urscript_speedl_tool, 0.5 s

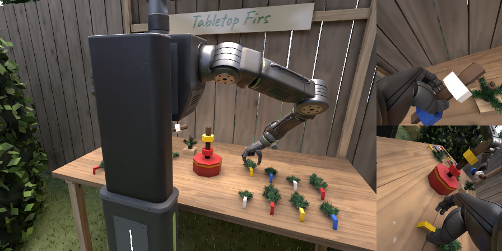R 317 469 927, 2 100 5, -94 1 35, 47, tips 12 8 105, 20 68 106, 6 68 105, -8 34 53, -18 33 48. L -98 390 1219, 31 94 -11, -5 -10 -99, 20, tips 12 -21 105, 20 -54 105, 5 -54 105, -9 -36 47, -18 -35 43. Base. Camera 541, 0 29 96, 100 0 0

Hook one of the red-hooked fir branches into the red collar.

speedl(in_tool([0.130, -0.067, -0.011, -0.01, 0.28, 0.06]), a=5) # right
rq_move(111) # right
set_thumb([0.000, 0.000, 0.000]) # right
set_index([0.000, 0.000, 0.000]) # right
set_middle([0.000, 0.000, 0.000]) # right
set_ring([0.000, 0.000, 0.005]) # right
set_little([0.002, 0.000, 0.002]) # right
speedl(in_tool([0.183, 0.135, -0.081, -0.18, 0.51, 0.02]), a=5) # left
rq_move(240) # left
set_thumb([0.000, 0.000, 0.000]) # left
set_index([0.000, 0.000, 0.000]) # left
set_middle([0.000, 0.000, 0.000]) # left
set_ring([0.000, 0.000, 0.000]) # left
set_little([0.000, 0.000, 0.000]) # left
set_base([0.000, 0.000, 0.000])
